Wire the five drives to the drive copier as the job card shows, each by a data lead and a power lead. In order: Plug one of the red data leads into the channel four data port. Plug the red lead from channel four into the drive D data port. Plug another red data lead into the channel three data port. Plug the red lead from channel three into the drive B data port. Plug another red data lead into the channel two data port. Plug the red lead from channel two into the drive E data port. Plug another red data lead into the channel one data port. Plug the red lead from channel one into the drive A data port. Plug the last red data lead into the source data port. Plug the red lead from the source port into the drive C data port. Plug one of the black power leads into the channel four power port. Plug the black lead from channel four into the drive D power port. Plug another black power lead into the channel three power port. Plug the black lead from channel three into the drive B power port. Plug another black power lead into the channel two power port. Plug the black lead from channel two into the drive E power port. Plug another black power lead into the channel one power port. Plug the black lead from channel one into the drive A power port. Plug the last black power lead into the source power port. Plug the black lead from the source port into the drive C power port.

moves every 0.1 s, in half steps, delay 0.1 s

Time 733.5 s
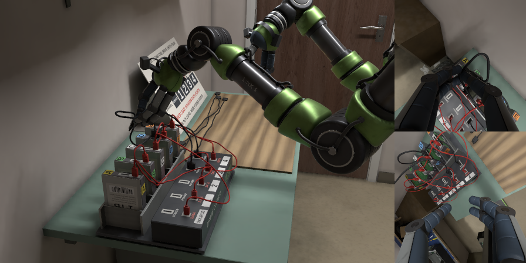C526 R537596522467592481571538560032t500475645i512524646m488524647e624601501 L469602475444580476453494588000t500507646i512494647m488496647e568590419

L507498518 B500508500
L506498517 B500507500
L506498514 B500506500
L507498513 B500505500
L506498511 B500504500
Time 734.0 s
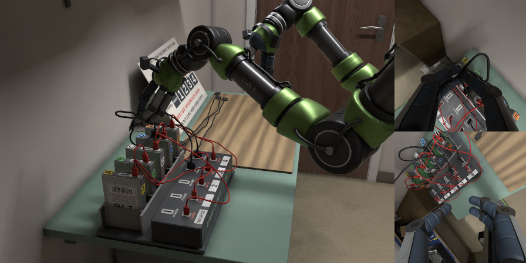C526 R536596518467592481571538560032t500475645i512524646m488524647e623601497 L469602475444580476453494588000t500507646i512494647m488496647e567589417

L506498508 B500504500
L504498507
B500502500
hold
hold
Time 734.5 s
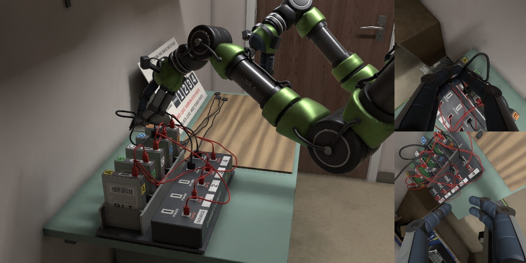C526 R535596517467592481571538560032t500475645i512524646m488524647e623601495 L469602475444580476453493588000t500507646i512494647m488496647e566589416

hold
R465500499486500492500 L500498500500498494500
R426502498474500483500 L497496503500496492500
R392502499464500474500 L494496506500494486500
R378502499461502468500 L492498509500494486500
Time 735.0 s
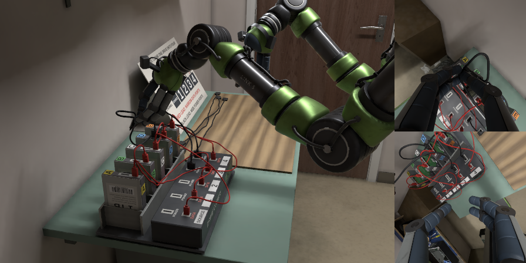C526 R529596516472592473573539557032t500475645i512524646m488524647e613599501 L469602476447581475451495587000t500507646i512494647m488496647e564587418

R377498497461504465500 L493498507500494483500
R381496496464506462500 L494494506498494484500
R387494493467508462500 L499494504498494484500
R390494493473508462500 L499492504500494486500
R391494492477512464500 L499494504501494484500
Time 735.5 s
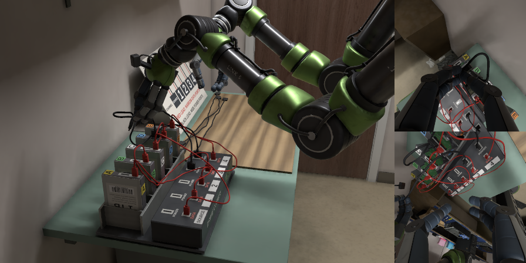C526 R507597516492587452583533546032t500475645i512524646m488524647e593591511 L467602478456586473448501585000t500507646i512494647m488496647e560584421

R392494490480514464500 L496494504501492484500
R395496487484516465500 L496496504501492484500
R398496484485518466500 L496494504503492486500
R402498477488520466500 L496494504503492486500
R405500472490524468500 L497494503503490486500
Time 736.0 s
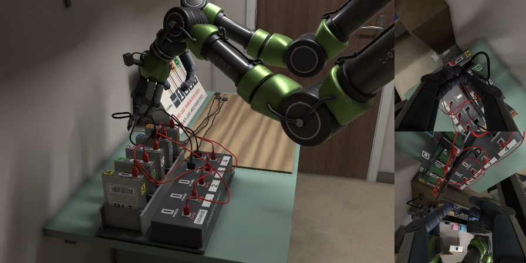C526 R485596514509579439593516534032t500475645i512524646m488524647e572576518 L467601479467590471444506583000t500507646i512494647m488496647e555579425

R409506459491528466500 L497494503505488486500
R414512447491528469500 L499494501507486487500
R426518436493524476500 L500494503508482489500
R438522432496518485500 L500494503508482489500
R452522437 L500496500510482490500
